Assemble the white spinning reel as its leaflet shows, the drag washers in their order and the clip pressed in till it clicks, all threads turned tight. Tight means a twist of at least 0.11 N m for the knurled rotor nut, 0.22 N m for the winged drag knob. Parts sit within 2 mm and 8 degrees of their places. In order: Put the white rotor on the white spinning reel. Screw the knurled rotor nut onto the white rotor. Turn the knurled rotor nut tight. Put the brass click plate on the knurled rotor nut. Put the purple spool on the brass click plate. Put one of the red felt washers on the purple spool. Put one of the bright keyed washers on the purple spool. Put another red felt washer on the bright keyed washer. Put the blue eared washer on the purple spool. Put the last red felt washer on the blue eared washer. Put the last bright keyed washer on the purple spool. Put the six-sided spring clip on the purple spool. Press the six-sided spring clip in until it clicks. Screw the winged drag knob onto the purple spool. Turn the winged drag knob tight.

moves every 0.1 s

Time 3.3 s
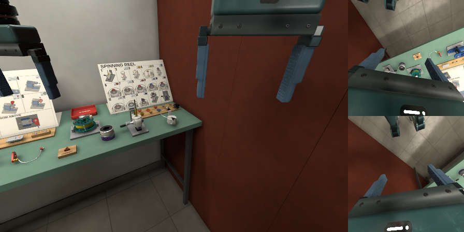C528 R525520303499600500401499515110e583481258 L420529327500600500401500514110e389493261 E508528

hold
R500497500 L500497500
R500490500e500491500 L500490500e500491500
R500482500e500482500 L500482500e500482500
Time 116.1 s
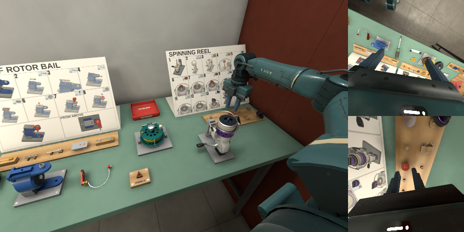C538 R568601390500600500557500418031e594543321 L376526260500600500412500452110e391489189 E471538

hold
hold
hold
R502506501
R504512502
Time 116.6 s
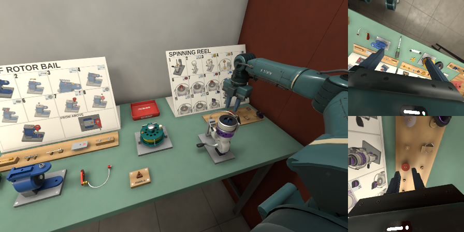C538 R568602390500600500557500418031e594543321 L376526260500600500412500452110e391489189 E471538

R503514502
R501511502
R500507501
R500502500
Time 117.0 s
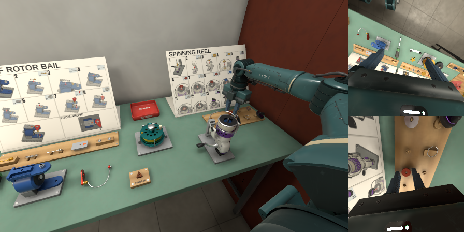C538 R569607391500600500557500418031e594545321 L376526260500600499412500452110e391489189 E471538

hold
hold
R500500500500500500483
hold
hold
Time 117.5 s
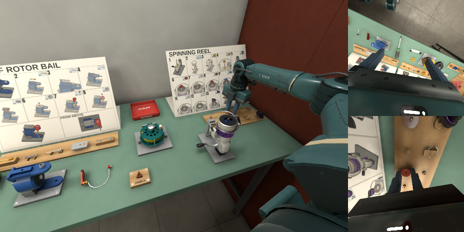C538 R569607391500600500557500418024e594545321 L376526260500600500412500452110e391489189 E471538

hold
hold
hold
R499489497
R496477493
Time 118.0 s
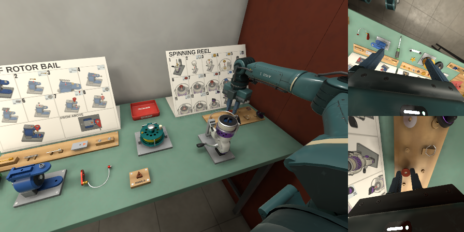C538 R568604390500600500557500418023e594544320 L376526260500600499412500452110e391489189 E471538

R491468483
R486465472
R484463467
R484463467
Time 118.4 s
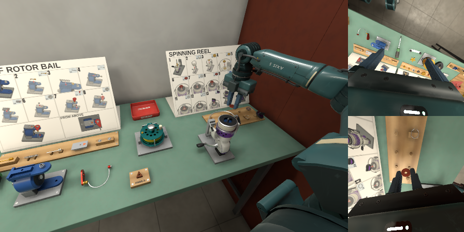C538 R562588378500600501557501418023e600541315 L376526260500600499412500452110e391489189 E471538

R483463467
R483463466
R483465465
R482468464
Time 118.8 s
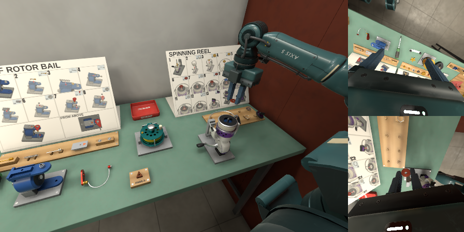C538 R554573363500600501557501418023e604539312 L376526260500600499412500452110e391489189 E471538

R480474461
R478482457
R476492454
R477500456499500500500
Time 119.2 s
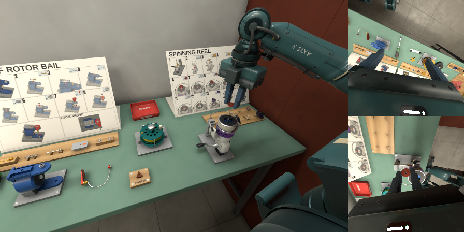C538 R544566345500600501557501418023e605537310 L376526260500600499412500452110e391489189 E471538

R481503463
R486503473
R492502484
R496501494
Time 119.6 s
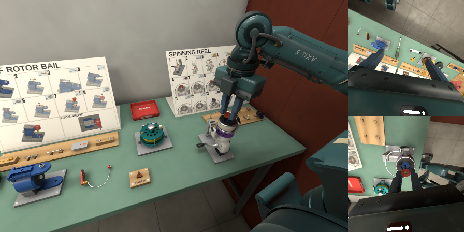C538 R539567335500600500557500418023e605537310 L376526260500600499412500452110e391489189 E471538

R498501498
hold
R500500500
hold
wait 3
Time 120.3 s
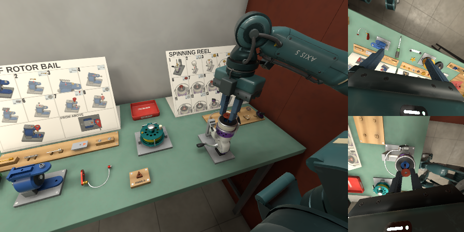C538 R539567334500600500557500418023e605537310 L376526260500600500412500452110e391489189 E471538

R504503503
R508506505
R506506504
R502505502
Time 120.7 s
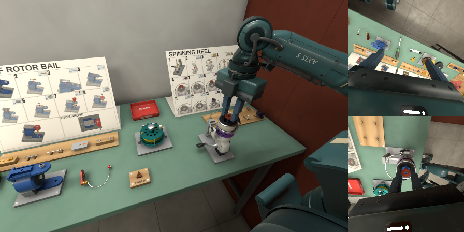C538 R541569336500600500557500418023e606538309 L376526260500600500412500452110e390489189 E471538

R500505500
R500505500
R500504500
R499504500
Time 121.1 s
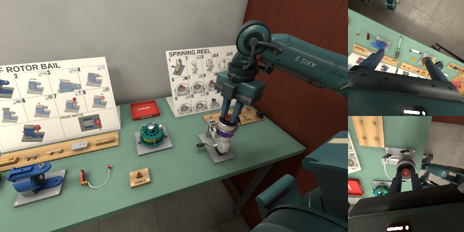C538 R541571336500600500557500418023e607538308 L376526260500600500412500452110e391489189 E471538

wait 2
R499503499
R498502498
R499502498
R501502499
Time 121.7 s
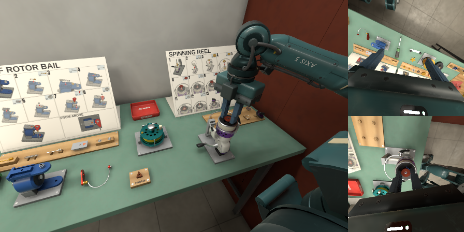C538 R541571336500600500557500418023e607538308 L376526260500600499412500452110e390489189 E471538

hold
R501500500
R501500501
R500500502
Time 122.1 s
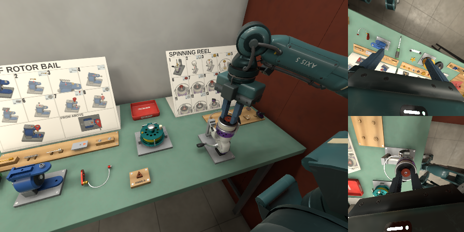C538 R541572336500600500557500418023e607538308 L376526260500600500412500452110e391489189 E471538

R499500502
R498500501
R498500500
R499500499
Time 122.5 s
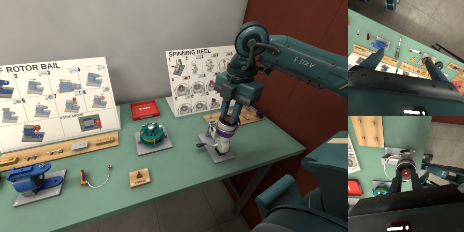C538 R541572336500600500557500418023e606538309 L376526260500600500412500452110e390489189 E471538

hold
R500500500500500500500
hold
hold
R500501500500500500510
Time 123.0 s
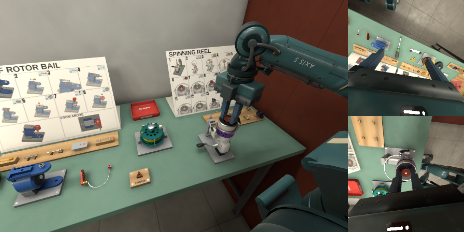C538 R541572336500600500557500418025e607538308 L376526260500600500412500452110e391489189 E471538

R500501500500500500508
R501500500
hold
R502494502500498500500
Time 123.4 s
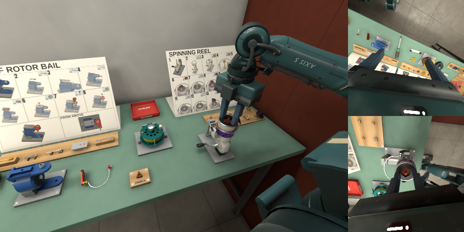C538 R541572336501600500558500418031e607538308 L376526260500600500412500452110e391489189 E471538

R504485506500494500500
R512484516500483500500
R523493528500468500500
R530503536500459499500
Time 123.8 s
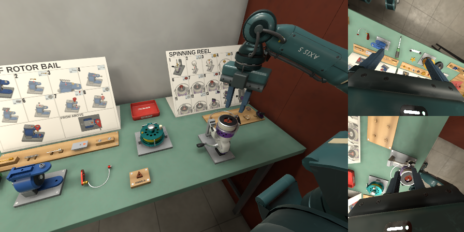C538 R549567345500600500582500443031e607538308 L376526260500600500412500452110e391489189 E471538

R531511537500456499500
R531518537500455500500
R530522536500456500500
R530524536500456499500
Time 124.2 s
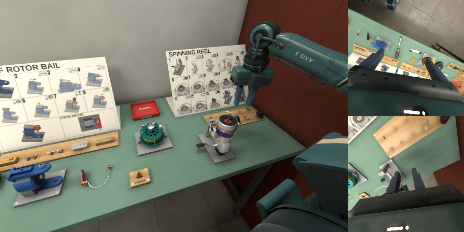C538 R562575361501600499600499508031e608540306 L376526260500600500412500452110e390489189 E471538

R529525536501455499500
R528525535501455499500e497499504 Le500500501
R529524535500456499500
R529523536500456500500
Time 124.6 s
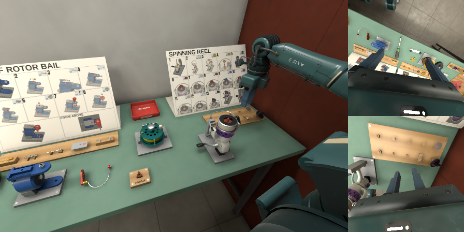C538 R575585376502600500573499568031e607540309 L376526260500600500412500452110e391489189 E471538

R530526536500455499500
R529525536500455499500
R528524536500456499500
R527523534500459499500
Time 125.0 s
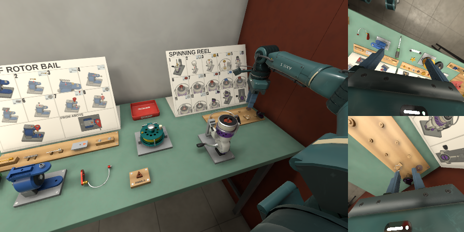C538 R588596391503600500514500599031e599542316 L376526260500600500412500452110e391489189 E471538

R523520528500465499500
R517514521501474499500
R509508512501486499500
R504503505501494500500
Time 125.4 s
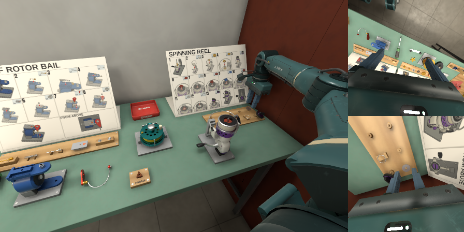C538 R595601399503600501482500598031e591544323 L376526260500600500412500452110e391489189 E471538

R501501502500498500500
hold
hold
hold
hold
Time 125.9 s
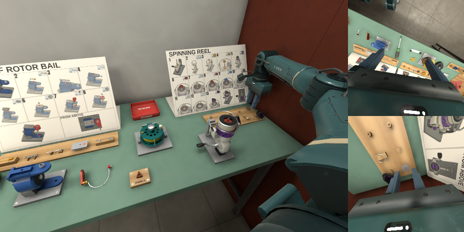C538 R595601399503600500481500598031e590544324 L376526260500600500412500452110e391489189 E471538

R499506499500499500500
R498512499500498500500
R498514500500498500500
R499512500
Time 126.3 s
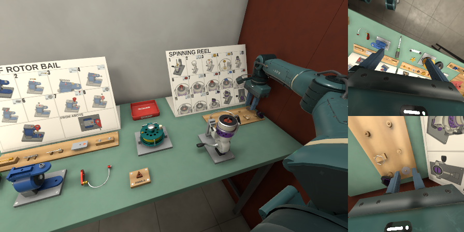C538 R594605399503600501479500598031e590545324 L376526260500600500412500452110e391489189 E471538

R500507499
R500502500
hold
hold
R500500500500500500483
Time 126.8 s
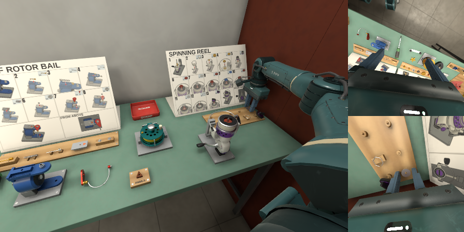C538 R594607399503600501479500598031e590546324 L376526260500600500412500452110e391489189 E471538

hold
hold
hold
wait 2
R498490497500499500500
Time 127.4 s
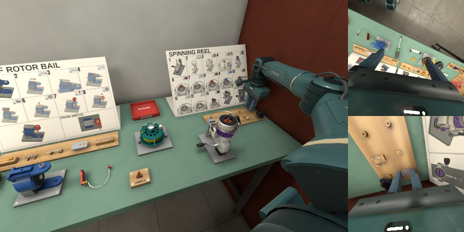C538 R594607399503600501479500598023e590546324 L376526260500600500412500452110e391489189 E471538

R494480492500497500500
R484474481500493500500
R476474471500490500500
R472475465499489500500
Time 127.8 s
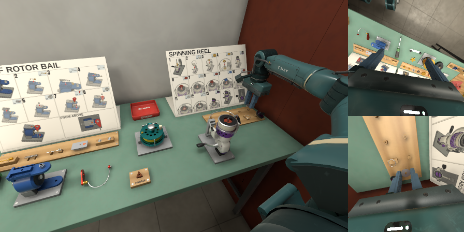C538 R588597391504600502469499595023e599542317 L376526260500600499412500452110e391489189 E471538

R471475464499489500500
R472475465499489501500
R472474465499489501500
R472475465499488500500
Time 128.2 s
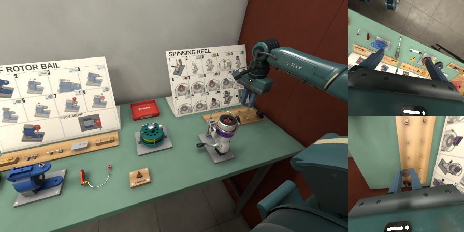C538 R575586376503600502454499589023e607541308 L376526260500600499412500452110e391489189 E471538

R471475465499488500500
R471474465499489500500
R471475465499489500500
R471477465499488500500
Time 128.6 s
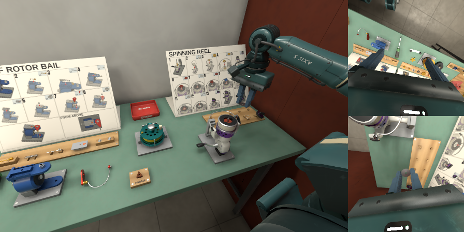C538 R562575361503600503439500579023e609540306 L376526260500600499412500452110e391489189 E471538

R470480464499488500500
R468484462499488501500
R469489463499489501500e496494505 Le500500500
R474494469499491500500
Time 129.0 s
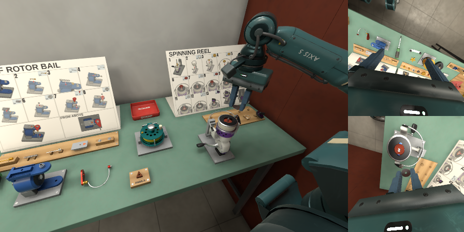C538 R549568345502600503426500567023e608538307 L376526260500600499412500452110e391489189 E471538

R481497477499493500500
R489499487499496500500
R495500495
hold
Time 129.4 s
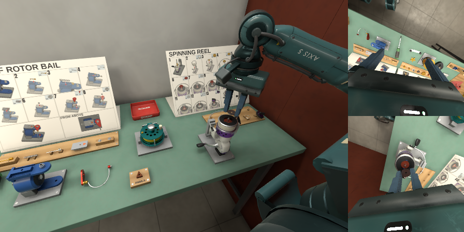C538 R543567338503600503422500562023e606537309 L376526260500600499412500452110e391489189 E471538

hold
hold
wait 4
R497503496500499500500
R494506492
